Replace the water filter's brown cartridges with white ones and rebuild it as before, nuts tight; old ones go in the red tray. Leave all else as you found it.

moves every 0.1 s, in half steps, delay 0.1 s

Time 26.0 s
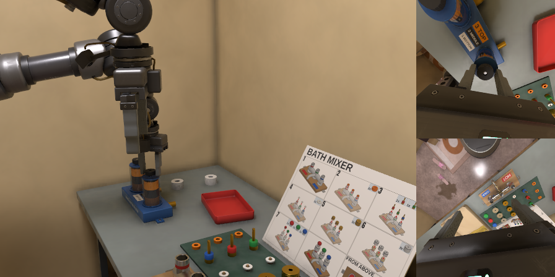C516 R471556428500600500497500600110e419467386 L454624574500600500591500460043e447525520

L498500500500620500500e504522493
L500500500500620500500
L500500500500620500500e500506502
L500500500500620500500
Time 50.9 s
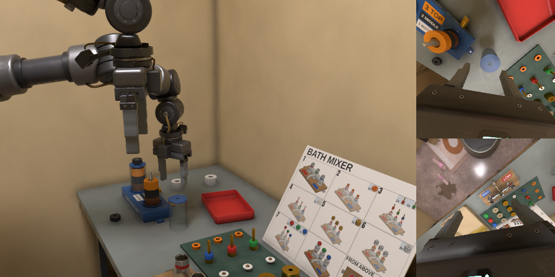C516 R471555428500600500497500600110e419467386 L473622552501600501583499444063e449526501

L474476533517512485500
L466476546523516480500
L455478556527518477500
L450486561527518477500
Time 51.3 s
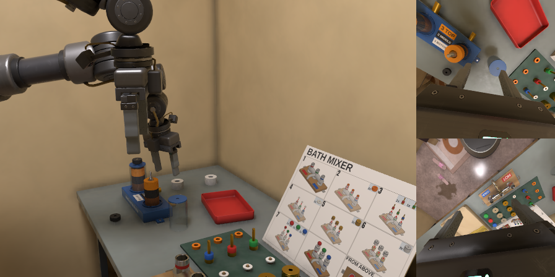C516 R471556428500600500497500600110e419466386 L468617559513598513577498436063e449524496

L452494561527518477500
L460504553525518481500
L472510537520514484500
L480520526513508488500
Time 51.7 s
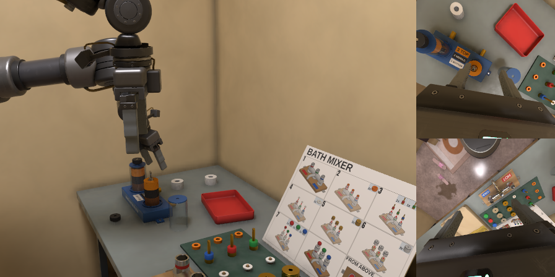C516 R471555428500600500497500600110e419466386 L459616571530591527568499427063e449528496

L481538520
L484564517
L489590512
L495600505e501578506
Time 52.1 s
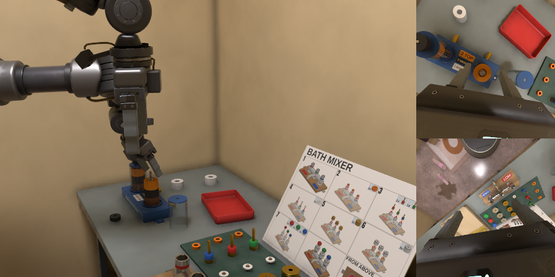C516 R471555427500600500497500600110e419466385 L455625575534589530567500426063e450535500

L498592500
L500568498
L500544498
L498524500
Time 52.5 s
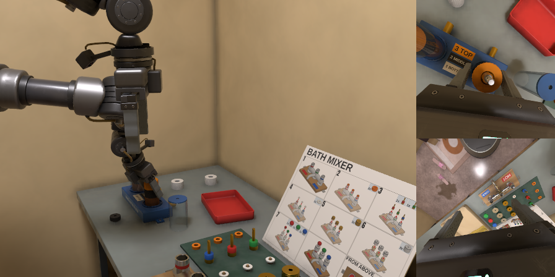C516 R471556428500600500497500600110e419467385 L455642575534589530567500426063e449550501

L498510500
hold
hold
hold
L500498498500502500476
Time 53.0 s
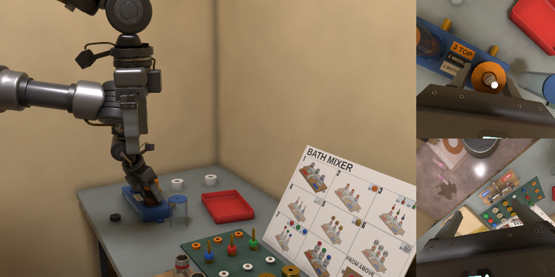C516 R471556428500600500497500600110e419467385 L455645575534589530567500426063e449553501

hold
hold
hold
hold
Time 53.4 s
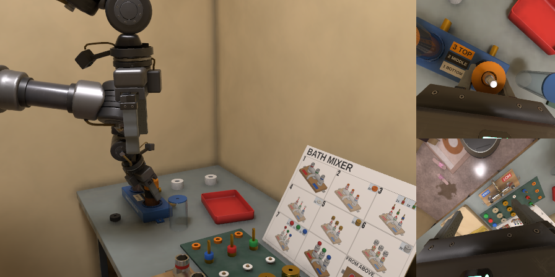C516 R471556428500600500497500600110e419467386 L455644575534589530566500425044e449553501

hold
L500492500500500500494
L500480500
L500454502
L500428500
L498406500
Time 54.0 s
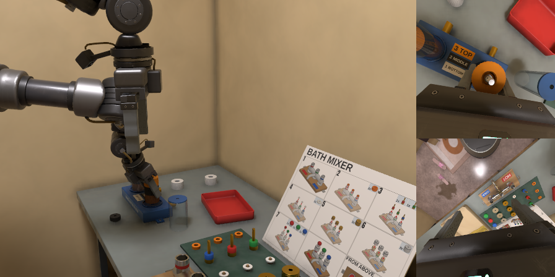C516 R471556428500600500497500600110e419467386 L455640575534589530566500425044e449549501

L498396498
L502390498e497404495
L508388500e493404494
L521400498500500500500e491420486
